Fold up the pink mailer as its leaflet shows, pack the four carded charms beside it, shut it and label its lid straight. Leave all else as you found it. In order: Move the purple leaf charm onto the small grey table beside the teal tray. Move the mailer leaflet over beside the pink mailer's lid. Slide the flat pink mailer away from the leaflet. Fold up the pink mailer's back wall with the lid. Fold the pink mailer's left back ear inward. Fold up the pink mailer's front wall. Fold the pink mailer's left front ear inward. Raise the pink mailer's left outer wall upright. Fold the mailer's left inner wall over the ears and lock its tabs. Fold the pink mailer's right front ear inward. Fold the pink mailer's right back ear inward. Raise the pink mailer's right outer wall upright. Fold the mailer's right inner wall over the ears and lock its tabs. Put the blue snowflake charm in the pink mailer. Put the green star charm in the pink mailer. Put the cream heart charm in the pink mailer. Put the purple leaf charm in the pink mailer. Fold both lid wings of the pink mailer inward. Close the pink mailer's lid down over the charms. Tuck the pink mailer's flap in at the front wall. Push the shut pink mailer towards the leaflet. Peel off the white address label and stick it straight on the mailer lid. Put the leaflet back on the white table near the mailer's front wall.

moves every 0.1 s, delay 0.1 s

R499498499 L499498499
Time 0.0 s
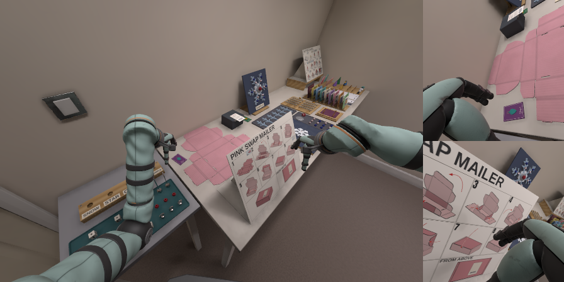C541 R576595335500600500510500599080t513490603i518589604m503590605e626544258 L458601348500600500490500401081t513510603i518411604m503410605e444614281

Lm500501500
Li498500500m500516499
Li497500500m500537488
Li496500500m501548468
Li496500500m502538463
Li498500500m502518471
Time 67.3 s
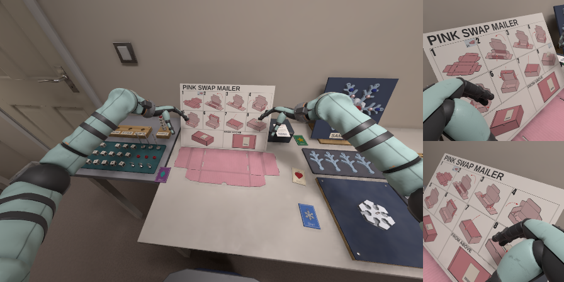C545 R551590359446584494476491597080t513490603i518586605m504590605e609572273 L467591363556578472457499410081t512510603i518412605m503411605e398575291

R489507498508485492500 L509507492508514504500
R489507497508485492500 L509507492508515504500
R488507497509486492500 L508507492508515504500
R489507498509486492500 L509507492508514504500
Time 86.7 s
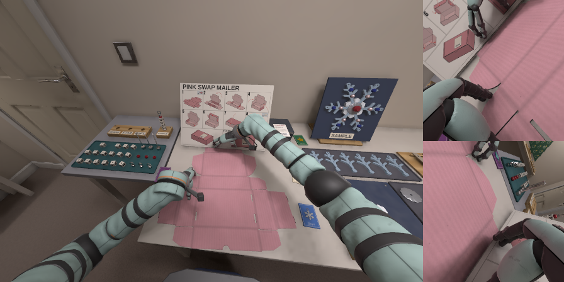C545 R514627368500594534400500501080t513489603i518588605m503590606e568583289 L477632318500600499489499401081t515510603i517409603m503402604e413617263

L498502487i501504502m500509502
Lt497501499i501505502m501510502
Lt497500499m500510501
Li501505502m501510502
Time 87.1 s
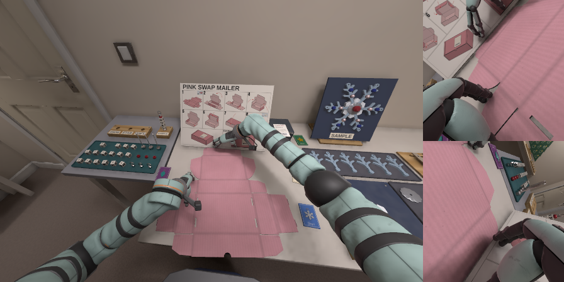C545 R514627368500594534400500501080t513489603i518588605m503590606e568583289 L476632313500600499488499401081t514511603i518409603m503405604e412618259

L500503497t498497501i501506502m500510502
Lt498496502
Lt499495502m500510502
Lt499494502
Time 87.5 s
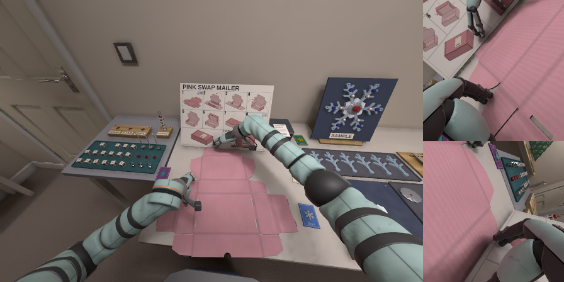C545 R514627368500594534400500501080t513489603i518588605m503590606e568583289 L476632313500600500488500401081t512510603i518410604m503408605e412618259

Li500505502m501510502
Lt500495501
Lt500495501i500506502
Lt500495501m501510502
R500499500502500500500 Lm501511502
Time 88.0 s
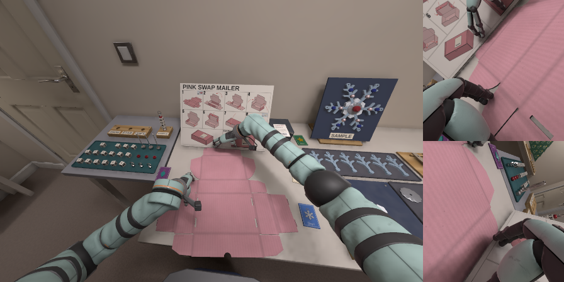C545 R514627368500594534400500501080t513489603i518588605m503590606e568583289 L476632313500600500488500401081t512509603i518411604m503409605e412618259

R500499502506500500500
R501499503509500500500 Lt501495501
R502499504509500500500 L500503497t501496500m501511501
R501500505508500500500 L500503496t501497500
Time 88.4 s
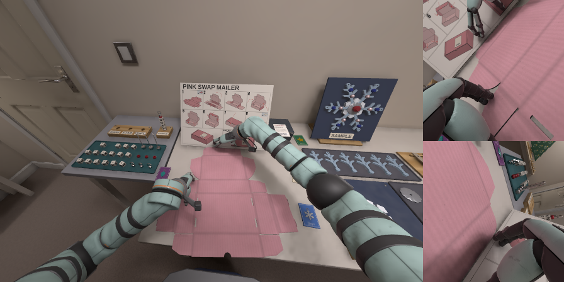C545 R514627369501590543400500501080t513489603i518588605m503590606e570585288 L476632313500600500488500401081t512508603i518411604m503409605e412618259

R500499505508500500500
R500499504507500500500 L500504496e497498501
R501499504506500500500 L500504495t500498500i500504501
R501499503504500500500
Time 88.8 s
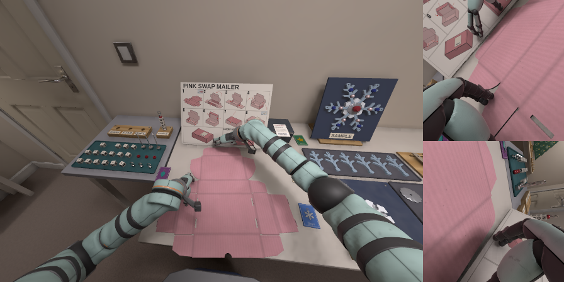C545 R514627372501585552400500501080t513489603i518588605m503590606e571587287 L476632313500600500488500401081t513508603i518412604m504411605e412618259

Lm500510502
Rt500501500 L499504497498501500500i499504501
L498503496499503500500
L497504495499504500500
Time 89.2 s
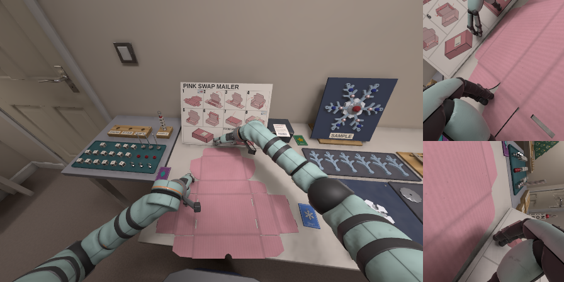C545 R515627373501584554400500501080t513490603i518588605m503590606e571588287 L475631312500600500487500401081t514508603i518412604m504410605e411617259

L497504496498504501500i500503501
Rt500499500 L496504496498505501500
L496504496498505500500
L497504496498503500500t498499500i500502500
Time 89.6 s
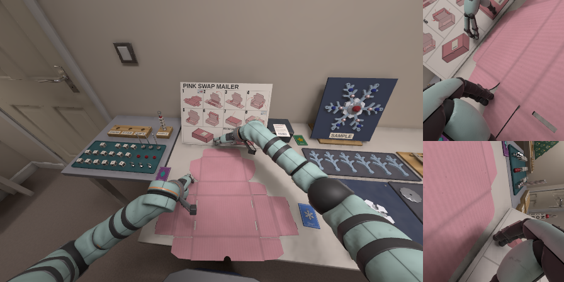C545 R514627373501584554400500501080t513489603i518588605m503590606e571588287 L474631311500600500480500402081t515507603i518412604m504411605e408616259

Lt497499500
hold
Li499503501m500509502
Lt497499500i499505501
Li499506502
Lt497499500i500507502
R500499500 Li500508502m500509501
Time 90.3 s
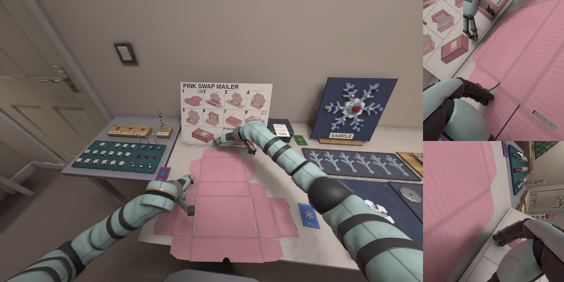C545 R514627373501584554400500501080t513489603i518588605m503590606e571587287 L474631311500600500479500402081t513507603i517414605m504411605e406615259

Li500508502
Li500509502m500508501
Li500510502
hold
Li500511502m500507501
Lt499499500m500506501
Li500511502
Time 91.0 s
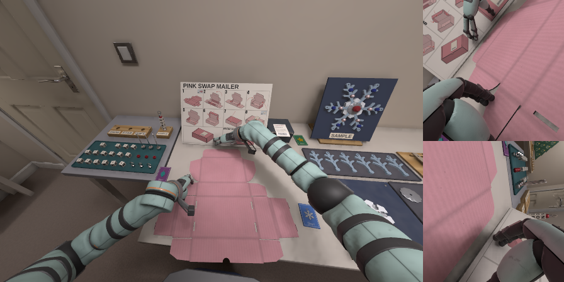C545 R515627373501584554400500501080t513489603i518588605m503590606e571587287 L474631311500600500479500402081t512507603i517415605m504412605e406615259

hold
Lt500499500m499505501
hold
Lm499504501
hold
Lt501499500
Lm500503501
hold
Lm500502501
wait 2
Lm500501501
Lt501499501
hold
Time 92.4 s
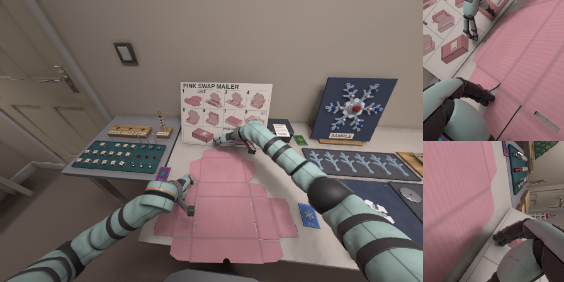C545 R515627373501584554400500501080t513489603i518588605m503590606e571587287 L474631311500600500479500402080t513507602i517416605m503412606e406615259

Lm500500501
Lt501499500
Lm499500500
hold
Lm499499500
Li501509502
hold
Lm500499500
hold
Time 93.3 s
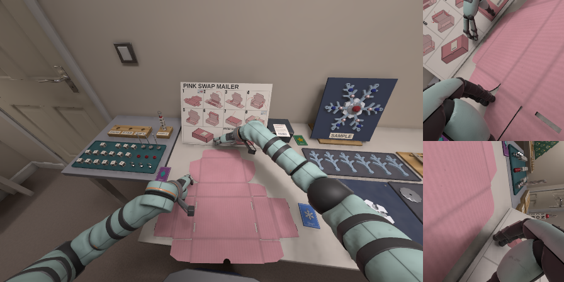C545 R515627373501584554400500501080t513489603i518588605m503590606e571587287 L474631311500600500479500402080t514507603i518417606m503411606e406615259

Lt500499500m500498499
hold
hold
Lt499499500
Lm500501500
Li500508501
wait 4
Li500509501
hold
Li500509502
Li500510502
hold
Li500509501
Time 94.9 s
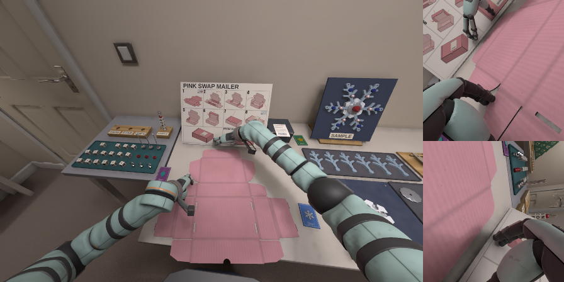C545 R515627373501584554400500501080t513489603i518588605m503590606e571587287 L474631311500600499479500402080t513506603i518417606m503410605e406615259

hold
hold
Li500510502
hold
hold
Li500509501
hold
hold
Li500509502
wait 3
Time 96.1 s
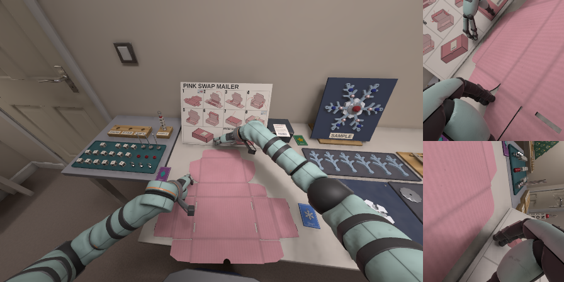C545 R515627373501584554400500501080t513489603i518588605m503590606e571587287 L474631311500600499479499402080t513506603i517417606m503410605e406615259

hold
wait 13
R505490489 L500503499497501501500
R510483478499502500500 L500502501495501501500
R514485473497507501500 L501501501494500502500t499503501
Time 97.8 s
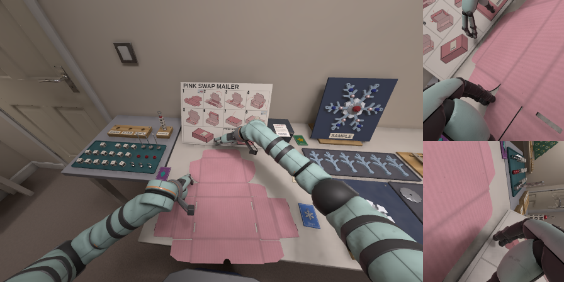C545 R516624370501584554400500502080t513489603i518588605m503590606e573588286 L474631311500600498478498402079t513506603i517418606m503410605e406615259

R515489472495513503500 L500501500493500502500t500504500
R515493474494516503500 L500501499493500502500t500504500i501507501
R514496476493516503500 L500500499494500502500
R513497477493517503500
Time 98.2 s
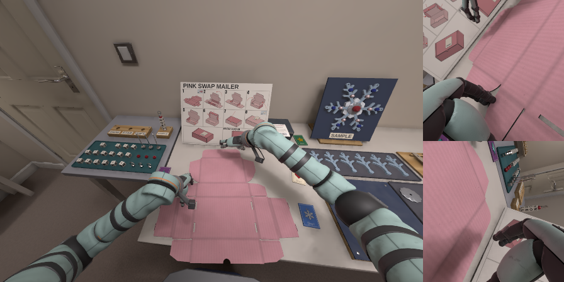C545 R522621359508588547402497521080t513489603i518588605m503590606e586591280 L474630312498600491479491403081t513510603i517419606m503410605e408615262

R513496477493517503500
R513495477493517503500
R513496477493517503500
R513497478493516503500 Li500506501
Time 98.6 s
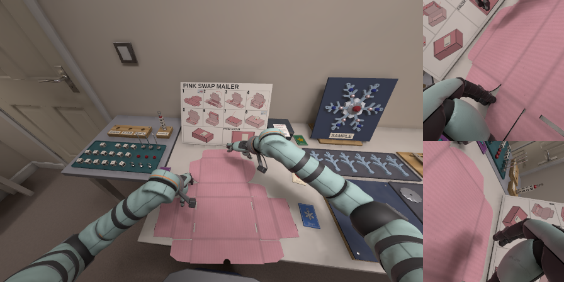C545 R528620348514593535411496546080t513489603i518588605m503590606e593593274 L474630312498599490479490403081t513510603i518419606m503410605e409615263

R513496478493516503500
R514497477493517503500
R513496477493517503500
R513496478493517503500
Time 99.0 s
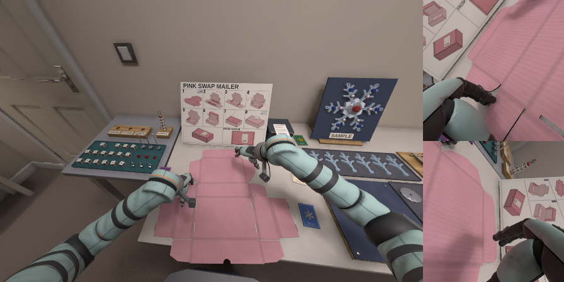C545 R535619338517596521426498567080t513489603i518588605m503590606e599594269 L474630312498599490479489403081t513510603i517419606m503410605e409615263

R514497478493517503500
R513497478493516503500
R513496478493516503500
R514496477493517503500
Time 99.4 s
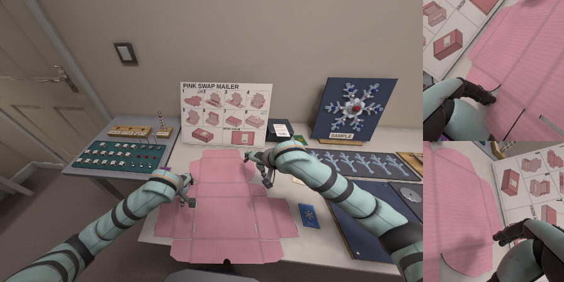C545 R541618328516598507445502584080t513489603i518588605m503590606e604594265 L474630312498599490479489403081t513510603i517419606m503410605e409615263

R514497478493517503500
R513497478493517503500
R513497477493517503500
R514496477493517503500
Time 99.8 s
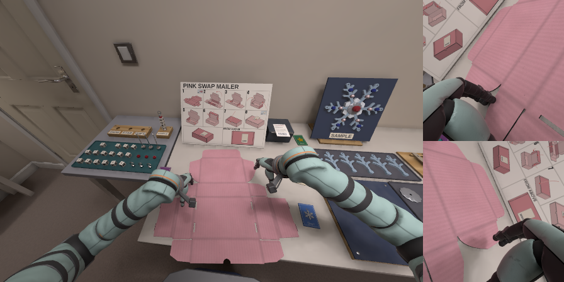C545 R547617318511599494469509594080t513489603i518588605m503590606e609592261 L474630312498599490479489403081t513510603i517419606m503410605e409615263

R514497477493516503500
R514498477493516502500 Li501506501
R514501476493516502500e512493489
R513510476494512502500
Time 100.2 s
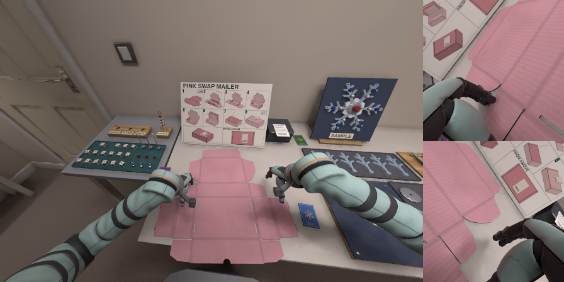C545 R553616307504598482492518598080t513489603i518588605m503590606e615588256 L474630312498599490479489403081t513510603i517419606m503410605e409615263

R511519478496508501500
R508523482
R505523486
R502517492500500500500
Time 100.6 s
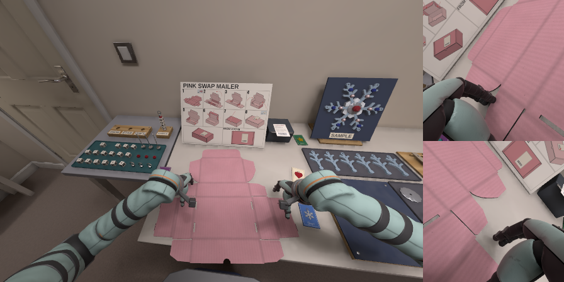C545 R557625299500597478502522597080t513489603i518588605m503590606e619590247 L474630312498599490479489403081t513510603i518419606m503410605e409615263

R500510497
R499504497
R499501494
R498501492499501500500
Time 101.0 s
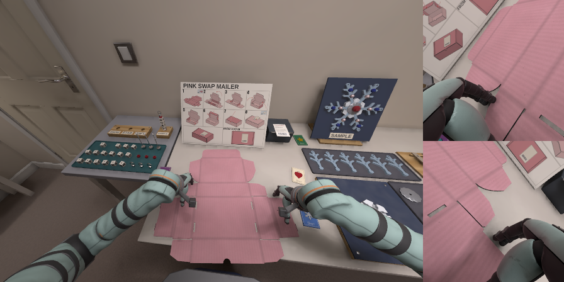C545 R558629297500598478502522598080t513489603i518588605m503592605e619593243 L474630312498599490479489403081t513510603i518419606m503410605e409615263

R498501491499502500500m501496500
R497501490499503501500m501495501
R496501489499503501500m501494501 Li500505501
R496500489498503500500
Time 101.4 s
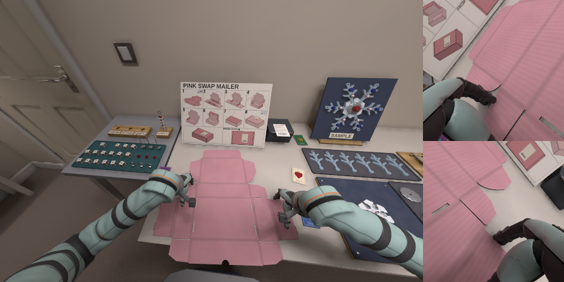C545 R557629294499598479506521598080t513489603i518588604m503592604e619593242 L474630312498599490479489403081t513510603i518420606m503411605e409615263

R496500490498503500500m500495502
R497501493499502500500i500501500m500495502e497505499
R497501495499501500500e497505499
R498501496 Li500503500
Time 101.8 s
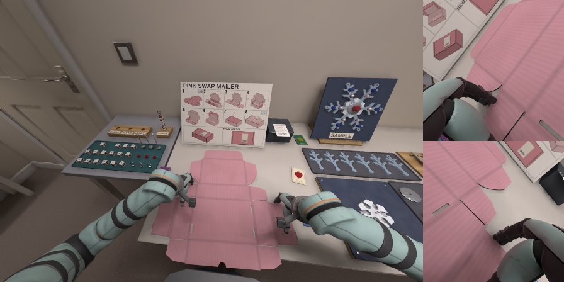C545 R555629291498598479509521597080t513489603i518589604m503592605e619594241 L474630312498599490479489403081t513510603i518420606m503411605e409615263

R499500498m501494501
R500496501 L499497498
R500489503m501494501 L499489498i500504501
R500476504m499500500 L499474499i500504501
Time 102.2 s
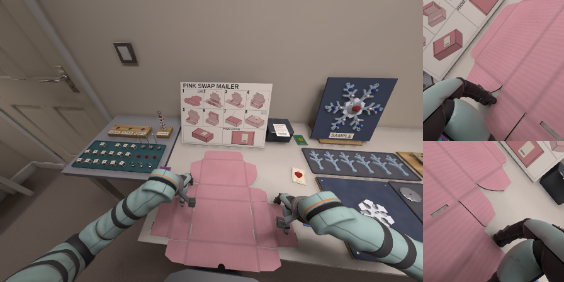C545 R555628290498598478509522597080t513489603i518589604m504587606e618594241 L474629311498599489479489403081t513510603i518422606m503410605e409615263

R500467502m499503500 L500464499i500493499
R499476499m499504499 L500474499i500488498
R499491499 L500490499i500488497
Li500493498
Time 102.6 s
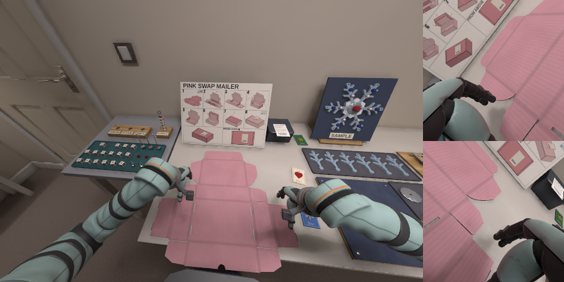C545 R555618291498598478509522597080t513489603i518589604m503589605e620587247 L474619311497599489479488403081t513510603i518415605m503411605e412612270

R500499499
hold
hold
L499498499
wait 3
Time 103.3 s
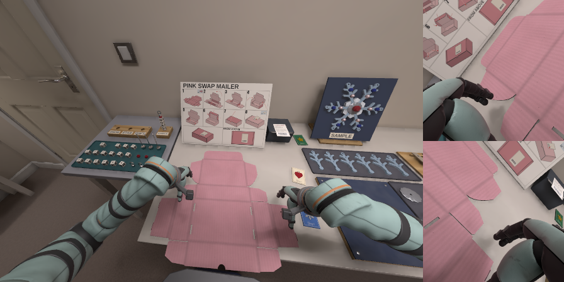C545 R555618291498597478509522597080t513489603i518589604m503590605e621586248 L474618311497599488479488403081t513510603i518411604m503411605e412612270

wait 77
B497500500
B487499501
L500497497500500500500 B473498502
B459497503
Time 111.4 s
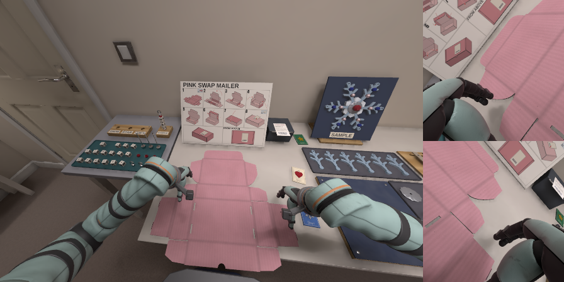C545 R555618290498597477509523597080t513489603i518589604m503590605e621586246 L474619310497599488479488403081t513510603i518411604m503411605e412612268

L500495493 B449496504
B443495505
B444495505
B449496504
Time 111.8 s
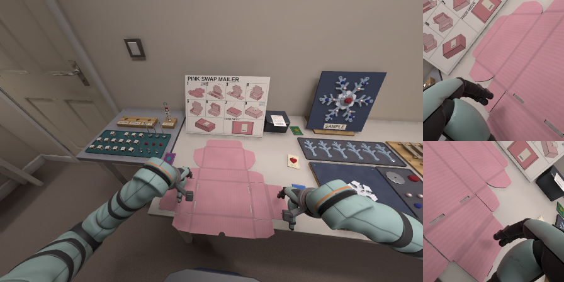C545 R555618291498598478509522597080t513489603i518589604m503590605e621586247 L474618311497599488479488403081t513510603i518411604m503411605e412612270

B458497503
B470498502
B485499501
hold
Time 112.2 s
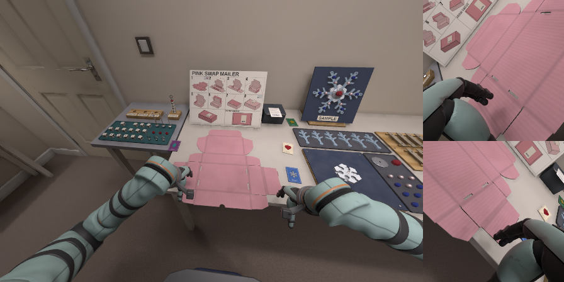C545 R555618292498598478509522597080t513489603i518589604m503590605e620587250 L474618312497599489479488403081t513510603i518411604m503411605e412612272

hold
hold
hold
hold
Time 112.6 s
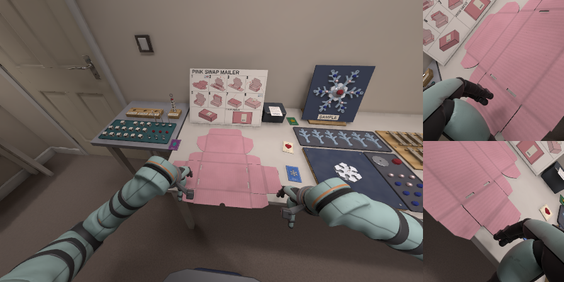C545 R555618291498597477509523597080t513489603i518589604m503590605e620586247 L474619311497599488479487403081t513510603i518411604m503411605e412612269

hold
hold
hold
hold
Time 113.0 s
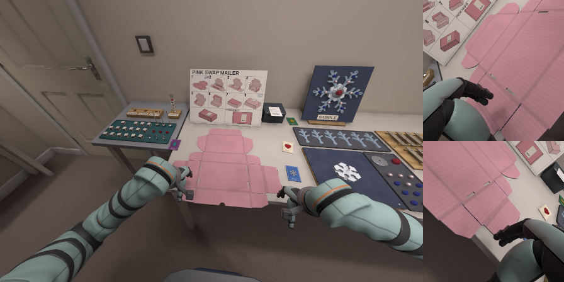C545 R555618291498597478509522597080t513489603i518589604m503590605e621586248 L474618311497599488479488403081t513510603i518411604m503411605e412612271

hold
hold
hold
hold
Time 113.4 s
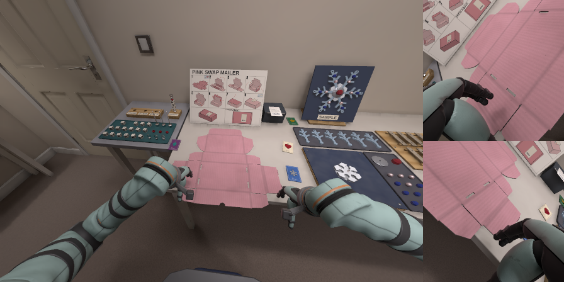C545 R555618291498597478509522597080t513489603i518589604m503590605e621586248 L474618311497599488479488403081t513510603i518411604m503411605e412612270

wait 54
Ri499500500m500489500
Ri497500500m500467493
Ri496500500m501452473
Ri496499500m502458461
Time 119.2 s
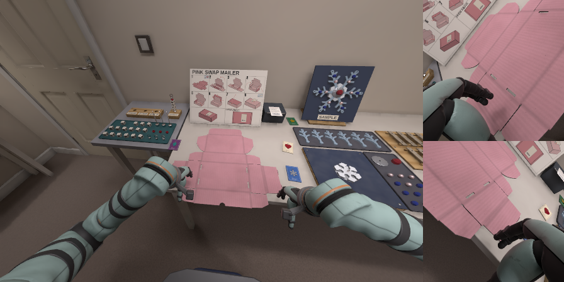C545 R555618291498597478509522597080t513489603i517590604m503578605e621586248 L474618311497599488479488403081t513510603i518411604m503411605e412612270

Rm502477464
Rm501493480
hold
Rm500500498
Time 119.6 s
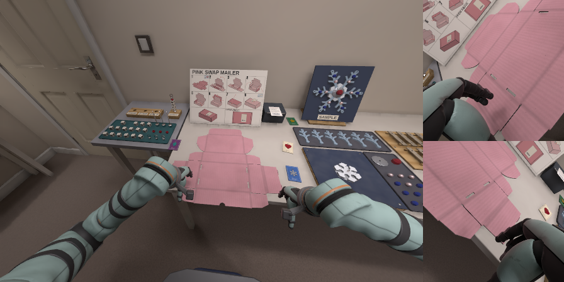C545 R555618291498597478509522597061t513489603i513589604m505537565e621586248 L474618311497599488479488403081t513510603i518411604m503411605e412612270

hold
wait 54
R490498505501500500500t500501500i500499500 L499497507497494496500t500497501i500503501m500502500
R481497511503499500500t500507501i500494501 L499495516494488493500t500488501i500511501m500508500
R478497514503499500500t500510499i500489496 L498495520493486492500t500483501i500516501m500513500
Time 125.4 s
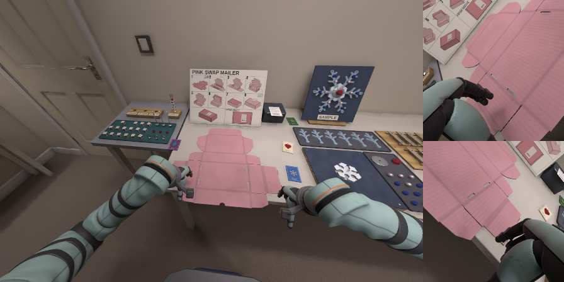C545 R554618292498598478509522597061t513489603i513588604m505537563e619587250 L474618313500599486482486403081t513510603i518411604m503411605e412612271

R478497514503500500500t500513494i500486490 L498495520493485492500m500513500
R478496513504500500500t500514488i500487487 L499495519493485492500t500488500i500511500m500513500
R478496512504499500500t500511488i500491490 L499495518494486491500t500494500i500505500m500511500e507498507
R478497512503499500500t500505493i500497495e479509517 L499495518494486491500t500495500i500505500m500505500e508499506
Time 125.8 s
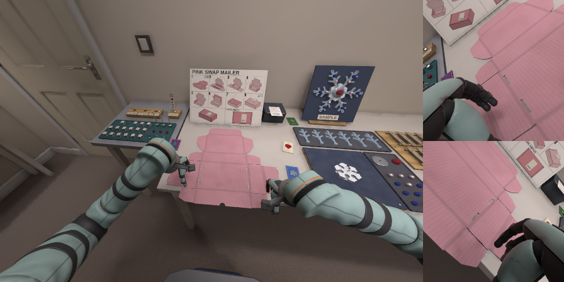C545 R544617299498599483509517598038t513504599i513572596m505537563e612589260 L474616321516596477502476403055t513494604i518427605m503425605e414609275

R478497512504499500500t500503496i500498499 L499495519493486492500t500499500i500501500m500500501e507496508
R477497511505499500500t500504500i501495499m500500499 L499495519493486492500t500492500i500505500m500501500e506495508
R477498509506499501500t500501499i500499500 L499496518494486492500t500499500i500502500m500502500e506496507
R478498507508499501500t499503499i500496499 L499495518494486492500t500494500i500505500e506496507
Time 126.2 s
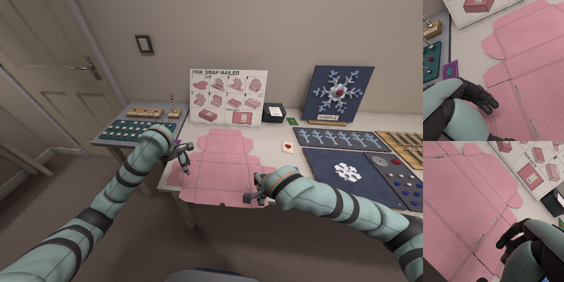C545 R535617305499599488507512599029t513510591i513567592m505537563e602592267 L474615330534590472518464408046t513489604i517432605m503430605e416607279

R480499504509499500500t500500499i500502500 L499495517493485492500t500503500i500499500e506496508
R482499501509498500500i500502500m500500501 L499495518493485492500
R483499500509498500500 L499496518494486492500
R485500499509498500500 L499495518494486492500
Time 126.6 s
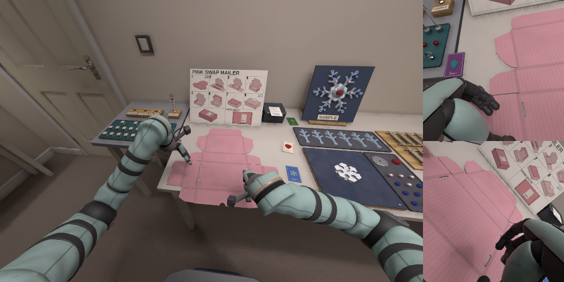C545 R526617307499600501505499600027t513512591i513566591m505537562e595596270 L475613338551581472532451419042t513487604i517434605m504432605e419605282

R487500497509498500500 L499495517494486492500
R488500497509499500500 L499495517494485492500
R487500496509499501500 L500496517493485492500e510497507
R488501496509498501500 L500496517493486492500
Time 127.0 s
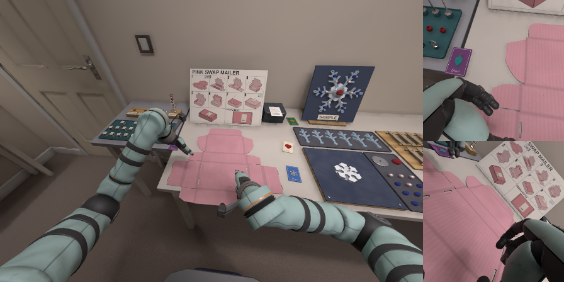C545 R520617308499599514503486599028t513512591i513568591m505537563e590600270 L475612347566571477542439433044t513489604i518433605m504432605e420602285

R488501496509498500500 L500496517494486492500
R488500496509498500500 L499495517494485492500
R488500496509498500500 L499495517493485492500
R489501496509498500500 L500496517493486492500
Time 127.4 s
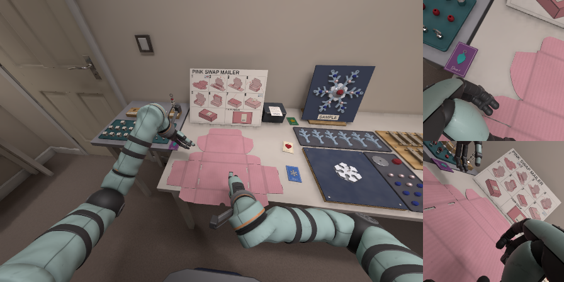C545 R514618307498596528500472596028t513512591i513568591m505537563e587602270 L475610355579560485546427450044t513489604i518433605m504432605e424600288

R489501496508499500500 L501496517494486492500
R489501496508499500500 L500496517493485492500
R489501496509498500500 L500495517493485492500
R489501496509498500500e494496506 L500495516494486492500
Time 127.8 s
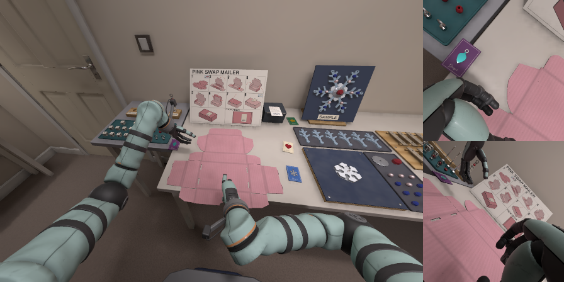C545 R509619306498592540498460592028t513512591i513568591m505537563e584603270 L475609364588548498545416469044t513489604i518433605m504432605e426597291

R488501496509498500500 L500495516494486492500
R488501497509498500500 L501497516493485492500
R489501496508498500500 L501500516493486492500
R489500496509498500500 L501511514495488493500
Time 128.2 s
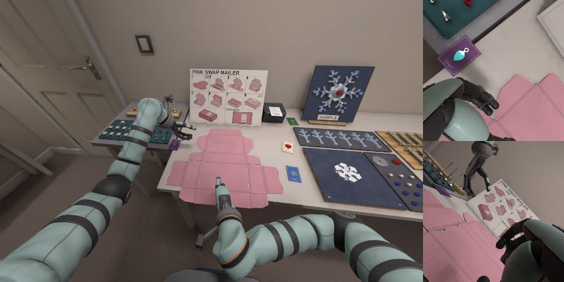C545 R504620305496585552495448585028t513512591i513568591m505537563e580603272 L475607372592537513539409488044t513489604i518433605m504432605e429594294

R490500497508499500500 L501520510496490495500
R494500498505499501500 L500514505498494497500
hold
hold
